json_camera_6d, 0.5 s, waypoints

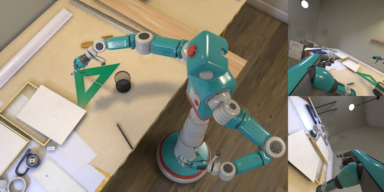R -309 -120 1487, -48 47 74, -58 46 -67, 46, tips 10 -7 81, 10 69 82, 4 28 49, -7 27 44, -14 26 39. L 172 227 1254, -54 -61 57, 84 -42 34, 63, tips 10 8 81, 14 -69 82, 3 -70 83, -8 -70 80, -19 -69 68. Camera 1510, 0 -44 -90
{"right": {"position": [-0.309, -0.120, 1.487], "rotation": [0.656, 0.753, -0.051, -0.579, 0.459, -0.674], "gripper": 0.046, "thumb": [0.010, -0.007, 0.081], "index": [0.010, 0.069, 0.082], "middle": [0.004, 0.028, 0.049], "ring": [-0.007, 0.027, 0.044], "little": [-0.014, 0.026, 0.039]}, "left": {"position": [0.172, 0.227, 1.254], "rotation": [-0.031, -0.668, -0.743, 0.840, -0.421, 0.344], "gripper": 0.063, "thumb": [0.010, 0.008, 0.081], "index": [0.014, -0.069, 0.082], "middle": [0.003, -0.070, 0.083], "ring": [-0.008, -0.070, 0.080], "little": [-0.019, -0.069, 0.068]}}

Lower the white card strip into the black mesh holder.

{"right": {"position": [-0.275, -0.171, 1.547], "rotation": [0.797, 0.591, 0.124, -0.511, 0.770, -0.382], "gripper": 0.046, "thumb": [0.010, -0.007, 0.082], "index": [0.010, 0.069, 0.082], "middle": [0.004, 0.028, 0.049], "ring": [-0.007, 0.027, 0.043], "little": [-0.014, 0.026, 0.038]}, "left": {"position": [0.172, 0.228, 1.257], "rotation": [-0.031, -0.668, -0.744, 0.840, -0.421, 0.343], "gripper": 0.063, "thumb": [0.010, 0.008, 0.081], "index": [0.014, -0.069, 0.082], "middle": [0.003, -0.070, 0.083], "ring": [-0.008, -0.070, 0.080], "little": [-0.019, -0.069, 0.068]}}
